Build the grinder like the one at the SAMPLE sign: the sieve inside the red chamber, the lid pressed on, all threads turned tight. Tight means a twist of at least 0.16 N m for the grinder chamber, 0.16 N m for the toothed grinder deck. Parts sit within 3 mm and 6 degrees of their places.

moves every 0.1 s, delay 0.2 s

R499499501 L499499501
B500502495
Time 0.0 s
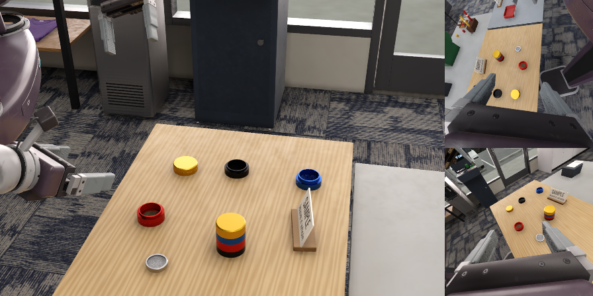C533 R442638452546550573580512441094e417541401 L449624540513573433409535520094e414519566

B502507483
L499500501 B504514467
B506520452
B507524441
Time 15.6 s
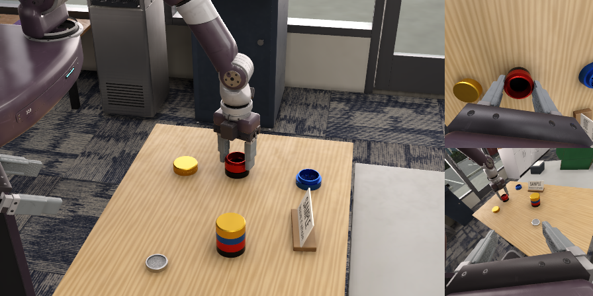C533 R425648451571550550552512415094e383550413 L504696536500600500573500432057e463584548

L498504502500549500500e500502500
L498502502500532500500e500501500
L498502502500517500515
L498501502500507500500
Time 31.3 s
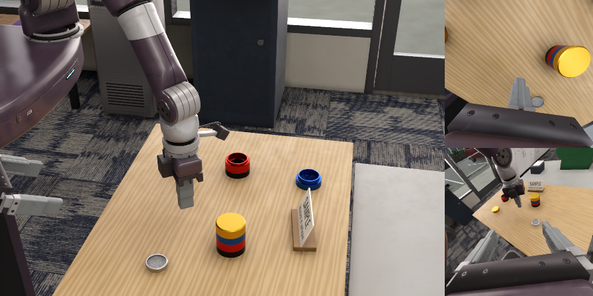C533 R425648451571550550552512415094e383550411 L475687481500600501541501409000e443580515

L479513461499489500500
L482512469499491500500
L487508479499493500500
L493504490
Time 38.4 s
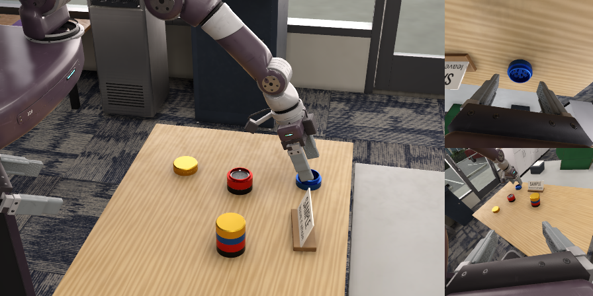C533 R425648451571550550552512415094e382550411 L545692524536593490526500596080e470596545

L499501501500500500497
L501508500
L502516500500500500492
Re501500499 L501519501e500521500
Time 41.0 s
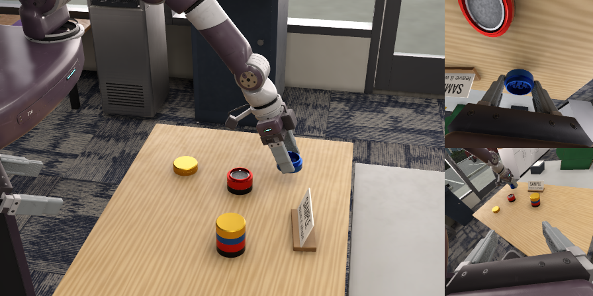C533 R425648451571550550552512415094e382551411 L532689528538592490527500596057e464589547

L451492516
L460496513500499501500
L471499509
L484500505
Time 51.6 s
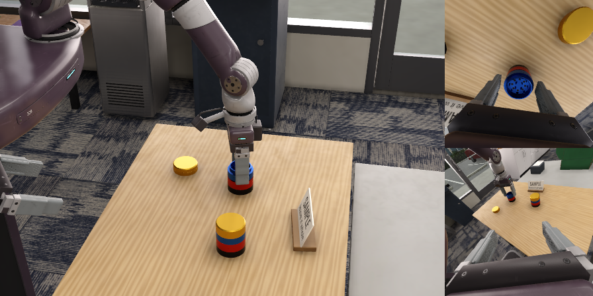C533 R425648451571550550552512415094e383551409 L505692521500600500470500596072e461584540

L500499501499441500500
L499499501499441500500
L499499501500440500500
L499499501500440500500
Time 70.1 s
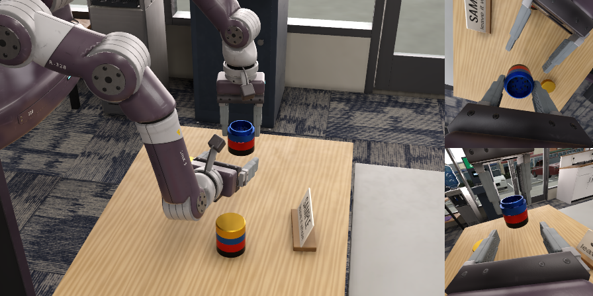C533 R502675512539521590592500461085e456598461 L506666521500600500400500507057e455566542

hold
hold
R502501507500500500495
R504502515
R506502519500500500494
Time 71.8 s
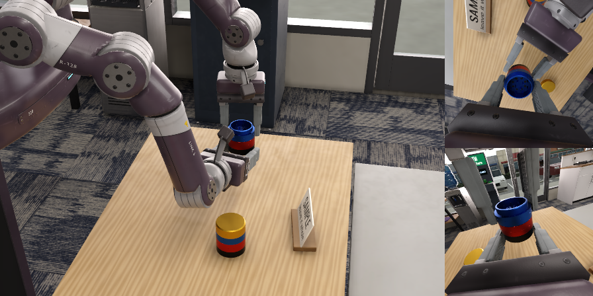C533 R506677524538521590592500461059e457601470 L506666521500600500400500507057e455565542

R499499500500500500494 L499499500
hold
hold
hold
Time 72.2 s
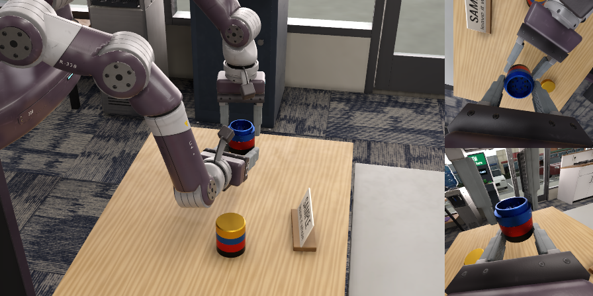C533 R506677524538521590592500461057e457601470 L506666521500600500400500507057e455566542

L499499500500522500500
L499499500500544500500
L499499500500552500500
L498499500501552499500
L498499500501552499500
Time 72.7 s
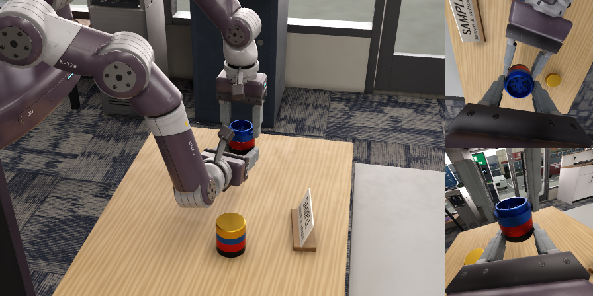C533 R506677524538521590592500461057e457601470 L506666521500600500407500538057e455565542

L498499500501553500500
L498499501500552500500
L498499501500552500500
L498499501501552500500
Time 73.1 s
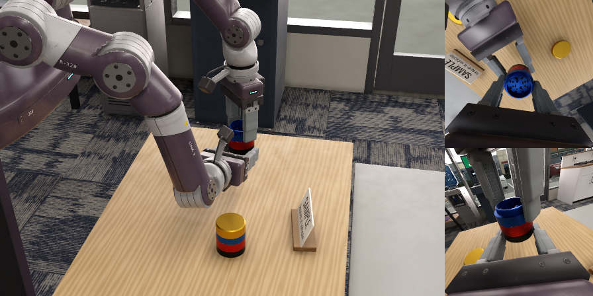C533 R506677524538521590592500461057e457601470 L506666521500600500462500593057e455565542

L498499501501552500500
L498499501501552500500
L498499502501552500500
L498499502501553500500
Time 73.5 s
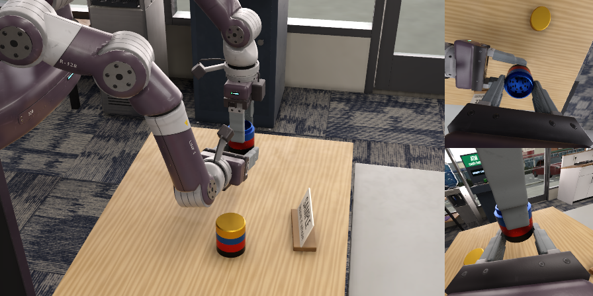C533 R506677524538521590592500461057e457601470 L506666521500600499539500592057e456565542

L498499502501552499500
L498499502501552499500
L498499502501553499500
L499499502501553499500
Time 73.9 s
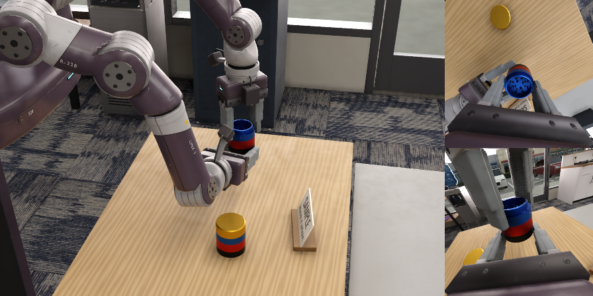C533 R506677524538521590592500461057e457601470 L506666521500600499592501538057e456564542

L499499502502553499500
L499499502502553499500
R497498499500498500504 L498499501501551499500
L498499501500534500500
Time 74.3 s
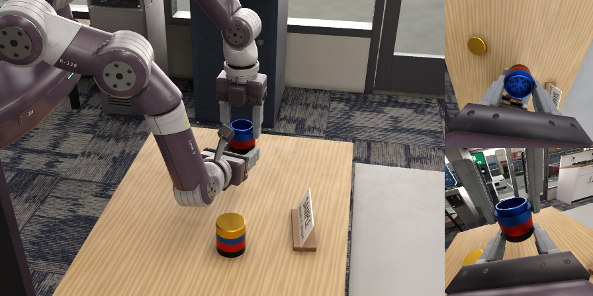C533 R507677524540521589591500459057e457601470 L506666521500600499593500463058e456564542

L498499501
hold
R498499500501498500500 L498499500501503501500
hold
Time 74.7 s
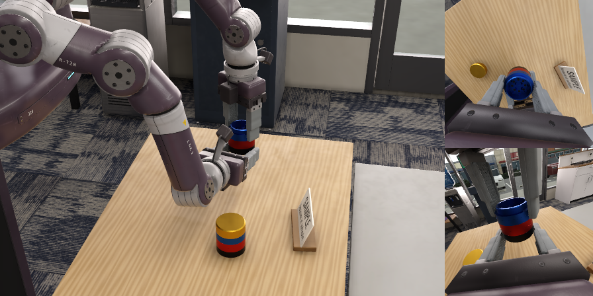C533 R506677523540521589591500459057e457600470 L507666521501600499566499425057e456564542

Le496507502
L498499501
Le497505502
hold
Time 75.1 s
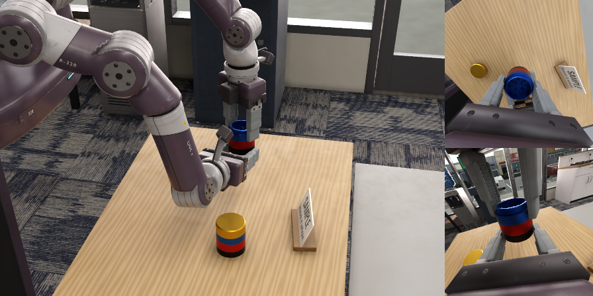C533 R506677523541521589591500458057e457600470 L507666521500600500566500425057e456564542

hold
R499499500500498500528
hold
hold
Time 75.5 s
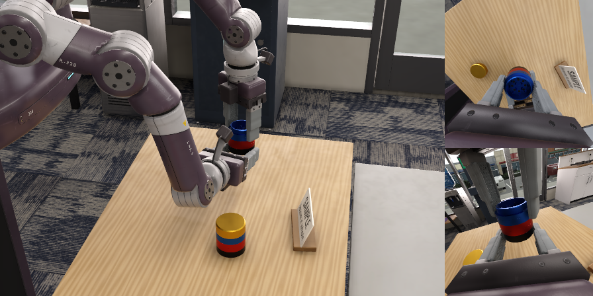C533 R506677523541521589591500458057e457600470 L507666521500600500566500425057e456565542

hold
R497498499
R493496490
R489494478
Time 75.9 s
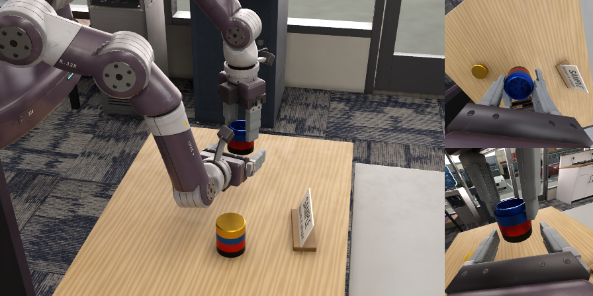C533 R506677523539521590592500460085e457601470 L506666521499600500564501423057e456565542

R483491466
R480489459 L498500499
R479489457 L498511499
R480490459 L499524500
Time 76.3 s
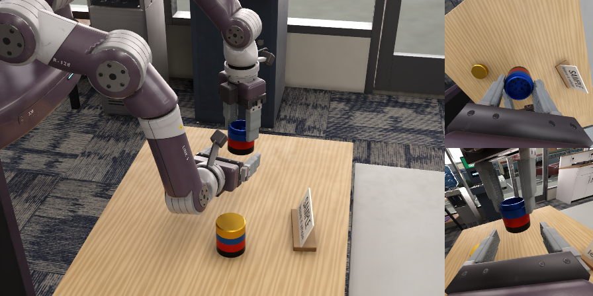C533 R502675515539521590592500460085e456597463 L506666521500600500564500423057e456565542

R483492467 L500536501
R488494477 L500542501
R494496489 L499538501
L499530501
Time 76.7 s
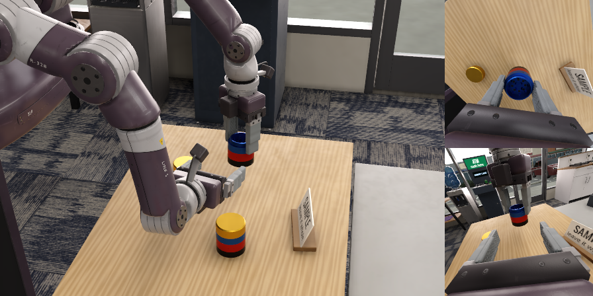C533 R495671497540521589591500460085e452592449 L506676521499600500564501423057e459572541

L499521501
L499515500500500499519
L498508500
hold
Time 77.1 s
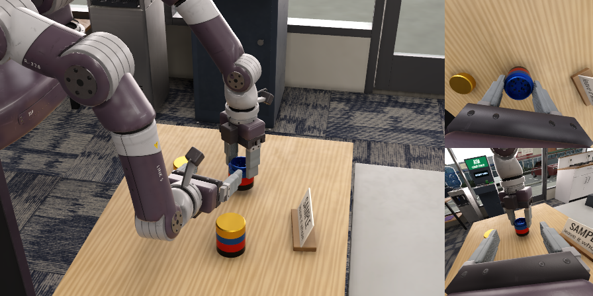C533 R494670494539521590592500460085e451592447 L506690521499600500564501423057e462582539

R499499500
hold
hold
R509497495497506501500 L499486501e496494503
R519494488495513503500 L497475502499497500500
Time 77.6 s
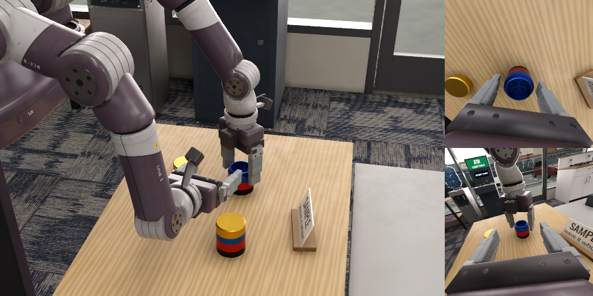C533 R494670494539521590592500460085e451592447 L506693521500600500564500423076e462584539

R526491481493519505500 L490477506498483498500
R529491477491524507500 L481486511497468496503
R527492475491527509500 L476494514496456495500
R522493475492528511500 L473500516494449495500
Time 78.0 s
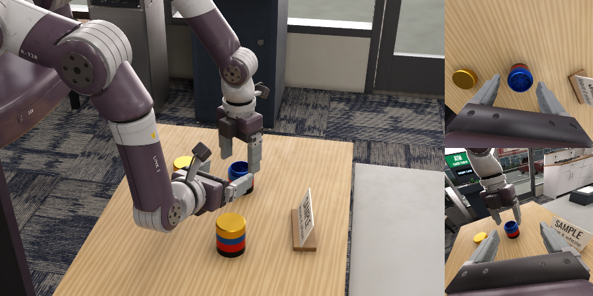C533 R501668489552528580584501445085e451586447 L504685522501600499572498431076e459577541

R516494472493528513500 L471504518492447496500
R511493468494529514500 L470506519491446497500
R504493466496531515500 L470508518490446497500
R496494469498530515500 L473509515489450497500
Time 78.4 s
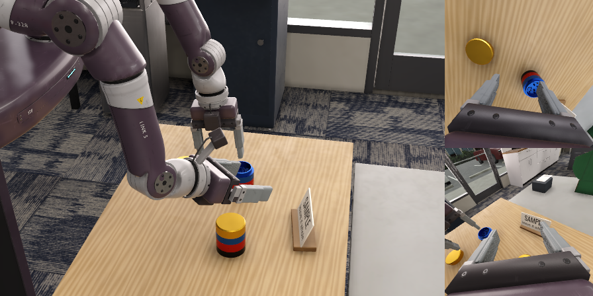C533 R511666478573547550555504417085e448572453 L493685529511599495599488496079e450570545

R493495478500522512500 L481507511491464498500
R492497488501514508500 L489504507495479499500
R494498492501510505500 L493503504497487500500
R493498493501509505500 L492503504497488500500
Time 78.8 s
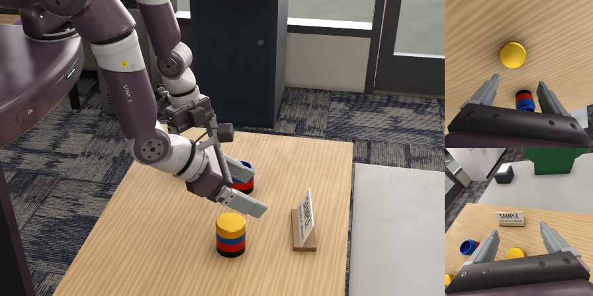C533 R511663465575563518517508402085e444561458 L482689535521597492577489563079e444568549

R493497493501509505500 L493502504497488499500
R492497494501509505500 L492502506497488499500
R493498493501509505500e497496503 L492503505496488500500e500501501
R491498492502510506500e497498502 L492503504496487500500e506499499
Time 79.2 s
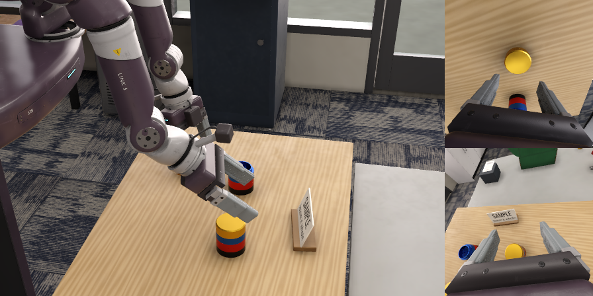C533 R509663462572569509502511401085e442558460 L480690537523597492562492578079e442569550

R478497488506520512500 L490505504494483499500
R461496487509529519500 L489506506493480499500
R449496495508523522500 L492503505495486499500
R445497502506511521500
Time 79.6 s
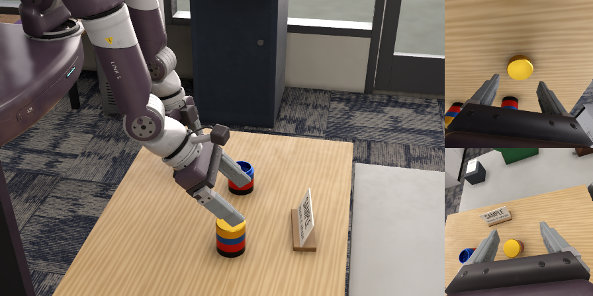C533 R503662458564577499480515403085e440553461 L476692539526596491544496590079e442570550

R454499504503504516500
R468500504502502511500
R483500502
hold
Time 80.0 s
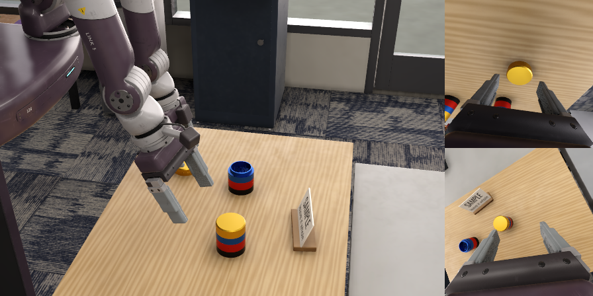C533 R481661457537593494455513412085e432543464 L474693540528596490533500595079e441571551

R498499500500500501500
hold
hold
L499507500
